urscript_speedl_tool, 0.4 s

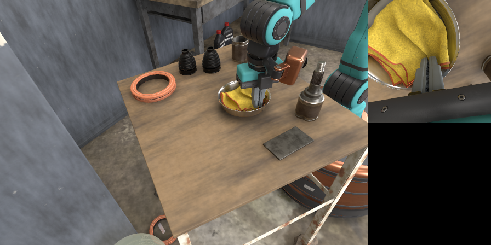R 148 447 522, 0 100 0, 99 0 13, 2. Camera 1297, -9 69 72, 99 13 0

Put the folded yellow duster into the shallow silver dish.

speedl(in_tool([0.001, -0.001, -0.001, 0.00, 0.00, 0.00]), a=5)
rq_move(216)
